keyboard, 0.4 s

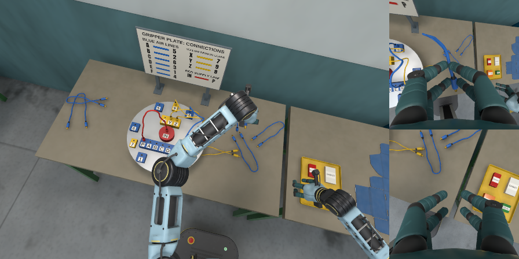R 516 922 171, -4 91 41, 99 -2 14, 23, tips 19 -19 131, 19 20 131, -19 20 131, -19 -20 131. L 243 715 387, 35 87 34, 92 -26 -29, 0, tips 18 -2 128, 19 -18 131, -19 -12 130, -19 11 130. Base. Camera 1939, 6 91 41, 100 -7 0

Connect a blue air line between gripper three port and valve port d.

R> d6 f4 s1 k1 e2 L> d27 f41 s64 k1 e4 j4
